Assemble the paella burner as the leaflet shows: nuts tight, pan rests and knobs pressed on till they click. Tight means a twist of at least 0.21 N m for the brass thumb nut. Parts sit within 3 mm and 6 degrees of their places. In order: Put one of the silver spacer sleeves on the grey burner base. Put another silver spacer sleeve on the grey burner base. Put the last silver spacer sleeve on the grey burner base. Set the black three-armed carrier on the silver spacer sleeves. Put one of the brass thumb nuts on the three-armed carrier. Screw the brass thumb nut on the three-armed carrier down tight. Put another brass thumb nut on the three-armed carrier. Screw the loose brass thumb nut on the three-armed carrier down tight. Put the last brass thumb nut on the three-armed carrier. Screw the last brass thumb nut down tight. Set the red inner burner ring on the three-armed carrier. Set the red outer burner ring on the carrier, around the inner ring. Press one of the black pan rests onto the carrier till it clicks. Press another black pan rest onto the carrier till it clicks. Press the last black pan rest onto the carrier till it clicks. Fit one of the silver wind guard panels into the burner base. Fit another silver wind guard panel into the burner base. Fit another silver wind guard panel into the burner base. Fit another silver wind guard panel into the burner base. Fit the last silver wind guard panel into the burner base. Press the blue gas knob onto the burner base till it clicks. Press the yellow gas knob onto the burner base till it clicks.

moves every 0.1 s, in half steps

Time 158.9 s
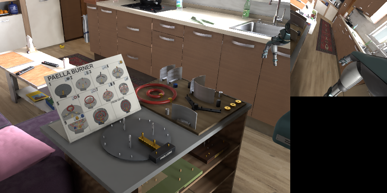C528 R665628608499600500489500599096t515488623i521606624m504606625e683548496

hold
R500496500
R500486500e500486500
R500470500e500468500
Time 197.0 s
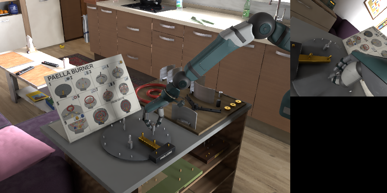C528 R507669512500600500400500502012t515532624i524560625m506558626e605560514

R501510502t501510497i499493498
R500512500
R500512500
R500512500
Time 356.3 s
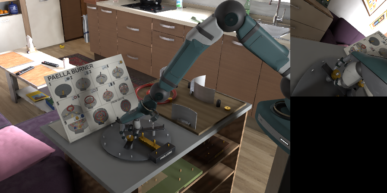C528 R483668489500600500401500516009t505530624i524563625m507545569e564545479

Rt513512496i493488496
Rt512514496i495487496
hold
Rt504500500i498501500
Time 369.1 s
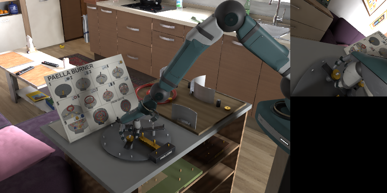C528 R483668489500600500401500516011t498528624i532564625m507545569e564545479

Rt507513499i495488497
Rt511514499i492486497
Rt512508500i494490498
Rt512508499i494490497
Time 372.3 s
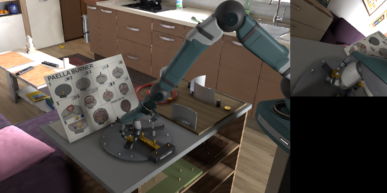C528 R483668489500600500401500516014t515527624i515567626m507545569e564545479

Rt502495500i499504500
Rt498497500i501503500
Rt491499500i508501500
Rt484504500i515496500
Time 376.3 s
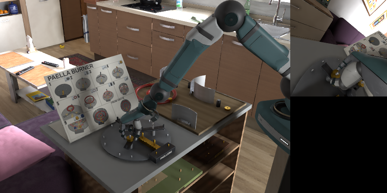C528 R483668489500600500401500516016t516525624i515568626m507545569e564545479

Rt497497500i503503500
Rt489500500i510500500
Rt483505500i515495500
Rt484508500i515492500
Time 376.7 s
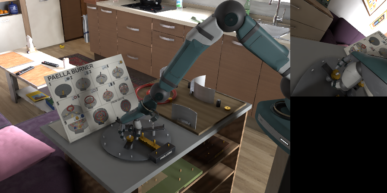C528 R483668489500600500401500516018t506524624i525569626m507545569e564545479

Rt492509499i508492499
Rt502512499i499490498
Rt509514499i492487497
Rt510513498i492487496
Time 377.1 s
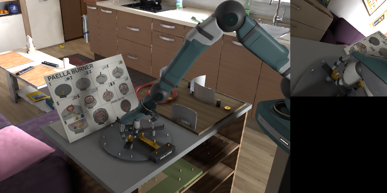C528 R483668489500600500401500516003t500534624i531560625m507545569e564545479

Rt512508499i494490497
Ri494490496
Rt513508498i493490496
Rt513509497i492490495
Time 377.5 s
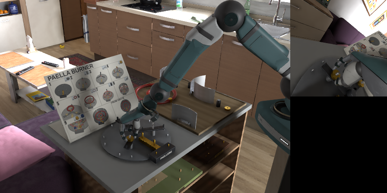C528 R483668489500600500401500516007t503532624i528562626m507545569e564545479

Rt514510496i493489495
Rt514512496i493488495
Rt513514496i494487496
Rt511515496
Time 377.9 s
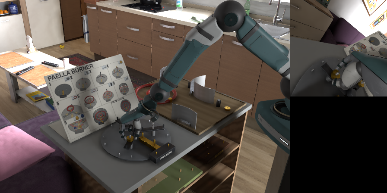C528 R483668489500600500401500516013t511527624i518566625m507545569e564545479

Ri499486496
Rt503498500i499502500
Rt501495500i499505500
Rt499495500i500504500
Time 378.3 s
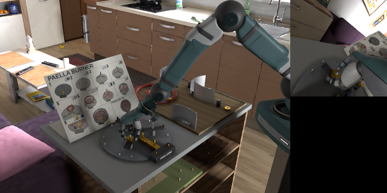C528 R483668489500600500401500516017t516525624i515569626m507545569e564545479

Rt492498500i506502500
Rt485503500i513497500
Rt483508499i517493499
Rt488509499i511491499
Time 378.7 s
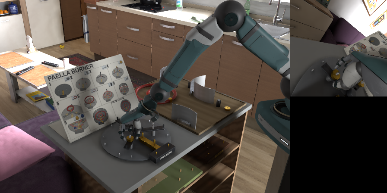C528 R483668489500600500401500516018t505524625i525569626m507545569e564545479

Rt498510500i502490499
Rt507512499i495488498
Rt511514498i492486496
Rt512508499i494490497
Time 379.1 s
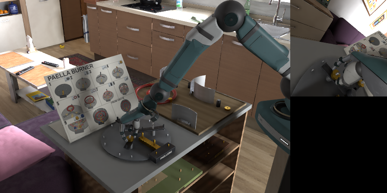C528 R483668489500600500401500516003t500534624i530559625m507545569e564545479

Ri494490496
Rt512508499i493490496
Rt513509498i493490496
Rt514510497i492490496
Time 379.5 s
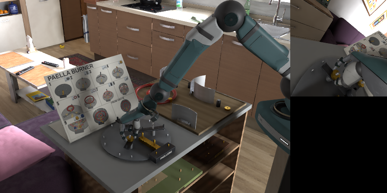C528 R483668489500600500401500516007t503531624i527562626m507545569e564545479

Rt514511496i492489495
Rt514512495i493488495
Rt512514495i495487495
Ri498486496
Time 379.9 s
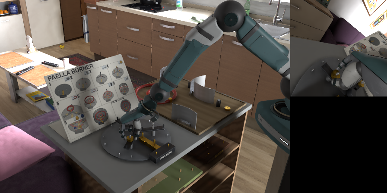C528 R483668489500600500401500516013t513527624i517566625m507545569e564545479

Rt504499500i498501500
Rt502496500i499504500
Rt501496500i499504500
Rt495497500i504503500
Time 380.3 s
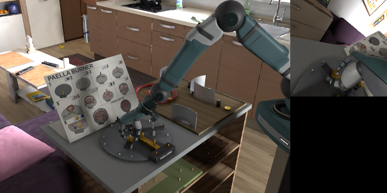C528 R483668489500600500401500516017t516524624i514569625m507545569e564545479

Rt488501500i511499500
Rt483506500i516494500
Rt485508500i514492500
Rt494510499i506491499
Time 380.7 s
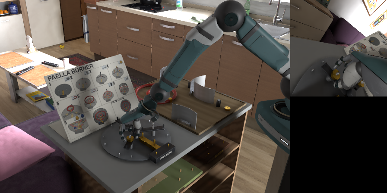C528 R483668489500600500401500516013t499527624i530565626m507545569e564545479

Rt504512499i497489498
Rt511514498i493486496
Rt512508500i493489497
hold
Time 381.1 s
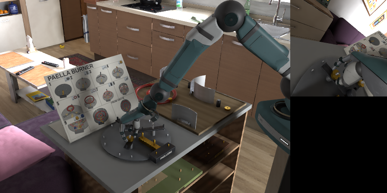C528 R483668489500600500401500516003t500534624i530559625m507545569e564545479

Rt512508499i493490496
Rt513509498i493490496
Rt513509497i492490495
Rt513511496i492489495
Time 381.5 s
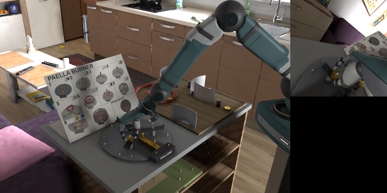C528 R483668489500600500401500516009t505530624i525563626m507545569e564545479

Rt513512496i493488495
Rt512513496i495487496
Rt510515495i497486496
Rt505500499i497501500
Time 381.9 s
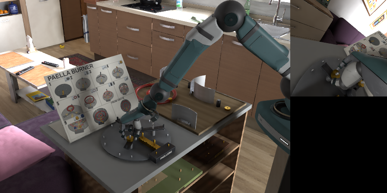C528 R483668489500600500401500516013t514527624i516566625m507545569e564545479

Rt503497500i499503500
Rt502495500i499505500
Rt498497500i501503500
Rt490499500i508501500
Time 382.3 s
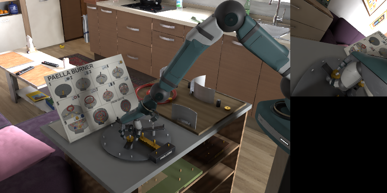C528 R483668489500600500401500516020t516523624i515571626m507545569e564545479

Rt484504500i515496500
Rt483508500i516492500
Rt490509499i509491499
Rt500511499i500490498
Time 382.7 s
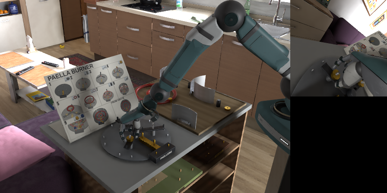C528 R483668489500600500401500516010t498529624i532564626m507545569e564545479

Rt509513499i494487497
Rt511513498i492486496
Rt512508500i494490497
Rt512508499i494490496
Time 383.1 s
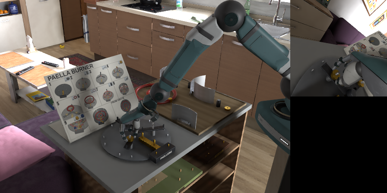C528 R483668489500600500401500516003t501534624i530560625m507545569e564545479

Rt513508499i493490496
Rt513509497i492490495
Rt514510497i492490496
Rt514511496i492489495
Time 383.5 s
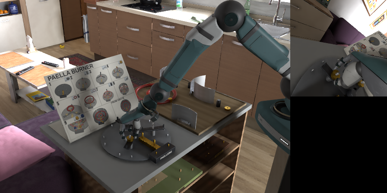C528 R483668489500600500401500516010t505530624i524564625m507545569e564545479

Rt513513496i493488496
Rt512514496
hold
Rt504498500i498501500
